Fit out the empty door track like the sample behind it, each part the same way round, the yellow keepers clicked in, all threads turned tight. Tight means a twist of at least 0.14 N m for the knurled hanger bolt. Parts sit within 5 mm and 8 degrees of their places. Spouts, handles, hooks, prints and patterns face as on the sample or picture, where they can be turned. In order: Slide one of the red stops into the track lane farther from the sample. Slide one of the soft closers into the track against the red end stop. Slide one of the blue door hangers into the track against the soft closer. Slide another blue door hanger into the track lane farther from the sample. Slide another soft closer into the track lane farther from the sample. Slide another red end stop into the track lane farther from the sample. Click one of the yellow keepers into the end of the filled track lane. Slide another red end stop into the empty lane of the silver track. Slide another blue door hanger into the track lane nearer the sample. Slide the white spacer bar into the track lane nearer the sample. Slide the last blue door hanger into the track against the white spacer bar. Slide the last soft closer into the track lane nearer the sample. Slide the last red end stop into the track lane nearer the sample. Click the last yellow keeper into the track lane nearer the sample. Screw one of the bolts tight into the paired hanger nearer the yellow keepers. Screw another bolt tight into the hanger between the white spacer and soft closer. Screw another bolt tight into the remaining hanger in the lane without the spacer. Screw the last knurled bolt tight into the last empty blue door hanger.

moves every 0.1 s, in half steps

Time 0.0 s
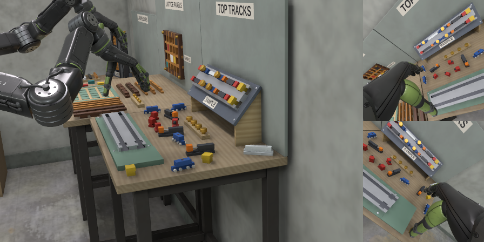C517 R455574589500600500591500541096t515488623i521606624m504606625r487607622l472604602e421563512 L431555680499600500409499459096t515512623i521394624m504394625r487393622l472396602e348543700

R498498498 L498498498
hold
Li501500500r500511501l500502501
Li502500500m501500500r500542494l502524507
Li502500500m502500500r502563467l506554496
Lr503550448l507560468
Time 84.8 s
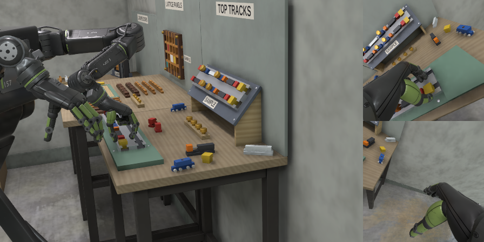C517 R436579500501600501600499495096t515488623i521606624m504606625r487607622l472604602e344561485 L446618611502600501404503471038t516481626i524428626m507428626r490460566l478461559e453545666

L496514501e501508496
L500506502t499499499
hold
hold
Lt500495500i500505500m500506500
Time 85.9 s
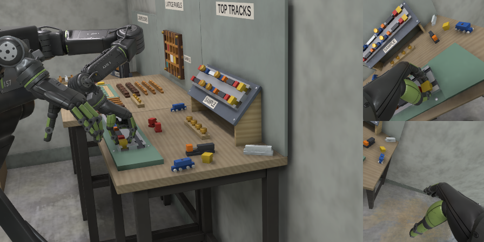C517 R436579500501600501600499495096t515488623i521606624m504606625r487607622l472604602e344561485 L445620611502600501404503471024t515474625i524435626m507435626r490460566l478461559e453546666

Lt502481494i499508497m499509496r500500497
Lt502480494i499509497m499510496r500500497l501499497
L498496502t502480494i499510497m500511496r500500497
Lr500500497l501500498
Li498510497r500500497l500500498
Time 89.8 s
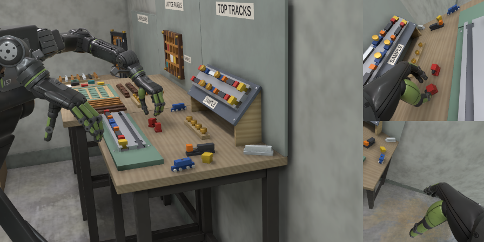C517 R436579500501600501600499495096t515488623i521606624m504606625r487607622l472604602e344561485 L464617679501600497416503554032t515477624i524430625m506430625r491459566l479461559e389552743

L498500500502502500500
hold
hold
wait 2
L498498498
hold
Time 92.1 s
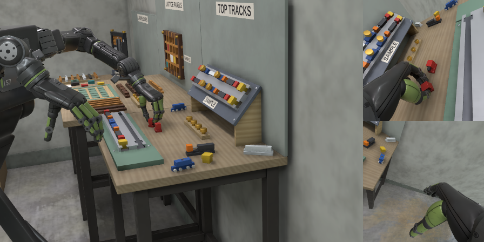C517 R436579500501600501600499495096t515488623i521606624m504606625r487607622l472604602e344561485 L464624679501600498416502555017t515471625i524438626m506439626r491459566l479461559e391551743

Lt499500500i500501500m500501500
Lt500492498i499504499m500504498r500500499
Lt501483495i499507497m500507496r499500497l501499498
Lt502478492i498510496m500510495
L498494500r500500497l501500497
L498480498500502500500t502478493i498510497m499511496r500500497l500500498
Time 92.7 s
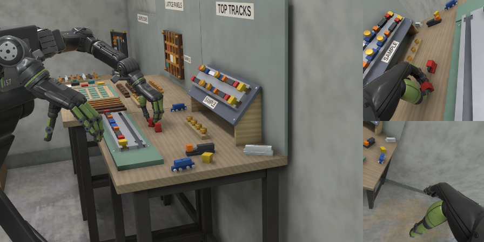C517 R436579500501600501600499495096t515488623i521606624m504606625r487607622l472604602e344561485 L464624679501600498416502555015t515469624i523439625m507439625r490459563l479461557e391551743

L498462498500508500500t502479493m499511495l500500498
L497452494500520500500r500500497l500500498
L498452488500530500500
L498468478500534500500i499511496r500499497l501499498
L497486468500536500500
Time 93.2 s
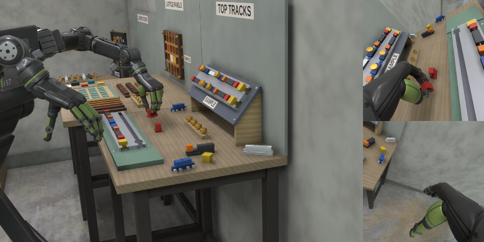C517 R436579500501600501600499495096t515488623i521606624m504606625r487607622l472604602e344561485 L464613676501600498429502571014t515469624i523439625m506440625r490459559l479460554e391550743

L497496458500538500500r500499497l500499498
L498498450500538500500
L495498446500538500500
L495498442500536500500r499499499l500499499
L495498442500536500500
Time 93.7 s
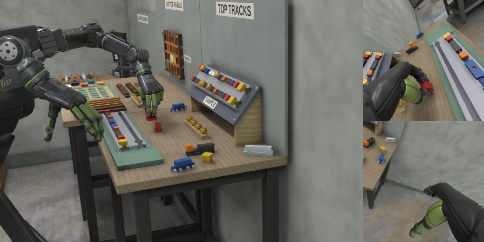C517 R436579500501600501600499495096t515488623i521606624m504606625r487607622l472604602e344561485 L463613662500600498459502591014t515469624i524439625m506440625r490458557l478459552e405547738

L495498442500538500500
L497498442500538500500
L497496442498536500500
L497496442498536500500
L495498442500536500500
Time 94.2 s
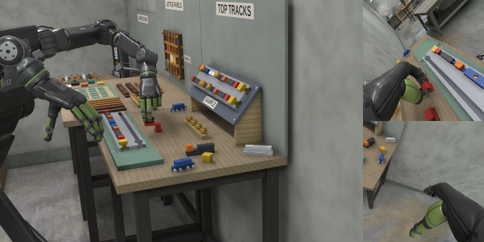C517 R436579500501600501600499495096t515488623i521606624m504606625r487607622l472604602e344561485 L463613646498600497493503600014t515469624i524439625m506440625r490458556l478458551e422543728

L495498442500536498500
L495498444500536498500
L497498442500538500500e554496443
L497498442500538500500e553494437
L497496442500536500500
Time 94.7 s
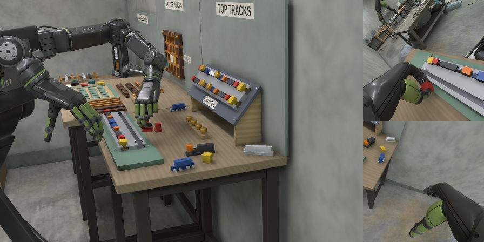C517 R436579500501600501600499495096t515488623i521606624m504606625r487607622l472604602e344561485 L462613630498600498529503596014t515469624i524439625m506440625r490458556l478458551e436542714

L495498444500536500500
L495498444500536498500
L495498444500536500500
L497498444500538500500
L495498444498538500500e530506422
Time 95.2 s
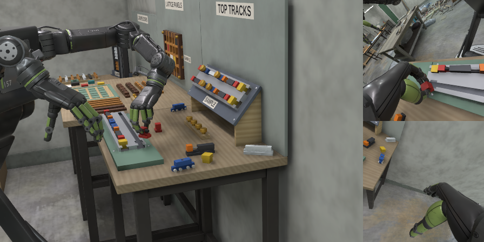C517 R436579500501600501600499495096t515488623i521606624m504606625r487607622l472604602e344561485 L461613615497600499558503582014t515469624i524439625m506440625r490458556l478458551e447545695

L496498450500536500500
L497498458500536498500
L497500468500536498500
L497504480500536500500
L498518490500528500500
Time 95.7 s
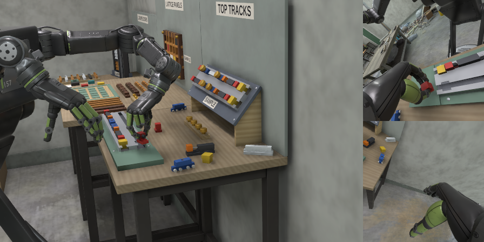C517 R436579500501600501600499495096t515488623i521606624m504606625r487607622l472604602e344561485 L461614603497600499585503553014t515469624i524439625m506440625r490458556l478458551e452547676

L498534498500520500500e503520467
L498530502e502510477
L498518502500504500500e502508486
L500506502
hold
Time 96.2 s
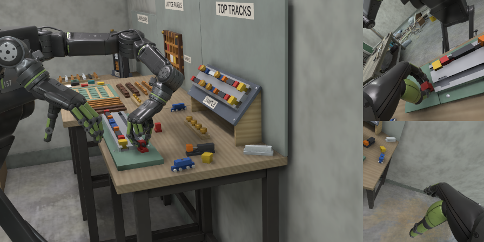C517 R436579500501600501600499495096t515488623i521606624m504606625r487607622l472604602e344561485 L461620602496600499589504545014t515469624i524440625m506440625r490458556l478458551e452550672

hold
hold
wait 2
L499498504
L499498506
Lt503479493r500499499
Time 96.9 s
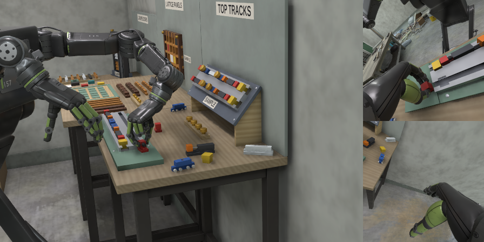C517 R436579500501600501600499495096t515488623i521606624m504606625r487607622l472604602e344561485 L461620602496600499589503545014t515469624i524440625m506440625r490458556l478458551e452550672

hold
hold
L495498507500504500500
L492498513500508500500
L498498512
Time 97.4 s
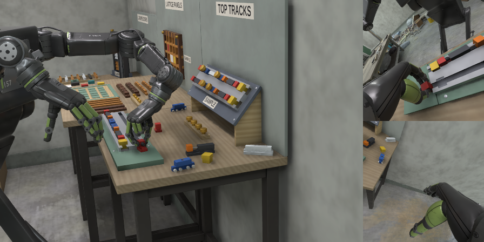C517 R436579500501600501600499495096t515488623i521606624m504606625r487607622l472604602e344561485 L460620604496600500591504542014t516469624i524439625m506440625r490457556l478458551e452550673

L503500508
L503500504500502500500
L501498504500504500500
L499498506500508500500
L497500509500512500500
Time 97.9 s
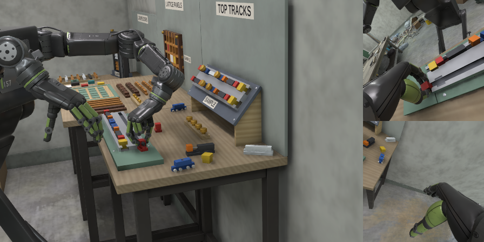C517 R436579499501600501600499495096t515488623i521606624m504606625r487607622l472604602e344561485 L461620605496600500593504537014t516469624i524439625m506440625r490457556l478458551e452550672

L495500509500518498500
L494500513500522498500
L491498522500516500500
L489500530500508500500
L489500534
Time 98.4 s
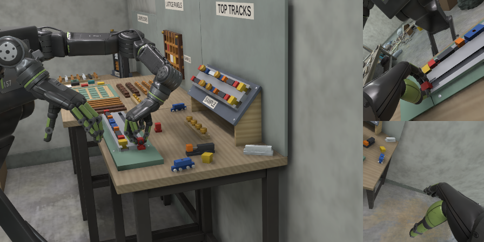C517 R436579500501600501600499495096t515488623i521606624m504606625r487607622l472604602e344561485 L459620610497600500597503525014t516469624i524439625m506440625r490457556l478458551e452550673

L489498532e498492525
L490498528
L493500521
L496500513
L497500507t502483495i498508498m499508497
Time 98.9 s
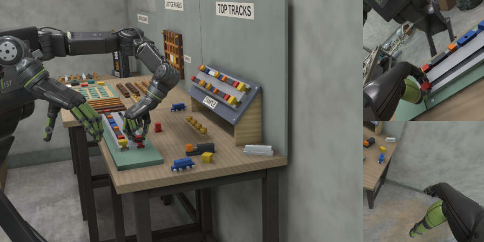C517 R436579500501600501600499495096t515488623i521606624m504606625r487607622l472604602e344562485 L457620615497600500597503525014t516469624i524439625m506440625r490457556l478458551e452549679

Lt501494498i499503499m500503499
Lt500501500i500499500m500499500
Lt500503500i501497500m500497500
Lt500505500i501495500m500495500
L499498504t500506500i500492500m500491500r500502504l501502502
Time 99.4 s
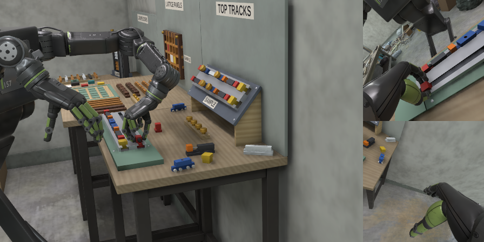C517 R436579500501600501600499495096t515488623i521606624m504606625r487607622l472604602e344562485 L457620615497600500597503525023t516474624i524435625m506435625r490457556l478458551e452549679

Lt500504500i499495500m500494500r500501504l501502505
Lt499501500r500502507l500501504
L498498500l500501502
Lr500500503l500500502
Lr500500502
Lr500500502
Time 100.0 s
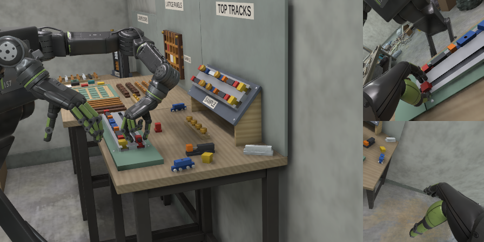C517 R436579500501600501600499495096t515488623i521606624m504606625r487607622l472604602e344562485 L457620615497600500597503525030t515476624i523431625m506431625r490459564l478460557e452549680

Lr500500502l501500502
L498496502r500500502
L499482506500496500500
L502468512500490500500t500501500i500499500m500499500l500500501
L507468531500480500500
L513476555500468500500e483486568
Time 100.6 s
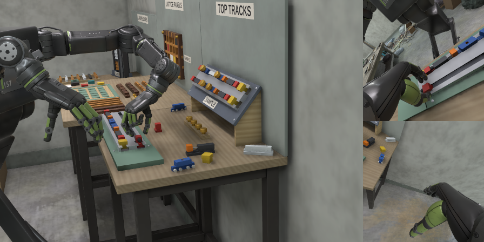C517 R436579499501600501600499495096t515488623i521606624m504606625r487607622l472604602e344562485 L458615618497600500594503533031t515476624i523430625m506430625r490460566l478461559e450547685

L519486578498464500500e473490583
L523496592498462500500e466496589
L523500595500462500500e461500585
L523498595500464500500e458500578
L523498594500464500500e455500572
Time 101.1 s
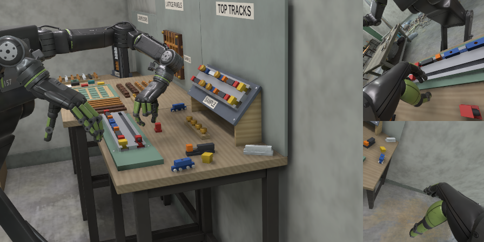C517 R436579500501600501600499495096t515488623i521606624m504606625r487607622l472604602e343561485 L464614642497600498577503564032t515477624i523430625m506430625r490460566l478460559e440545708

L523498594500462500500e454502564
L523498594500462500500e453502558
L523498594500464500500e456502552
L523498594500464500500e457502545
L523500594502462500500e458502539
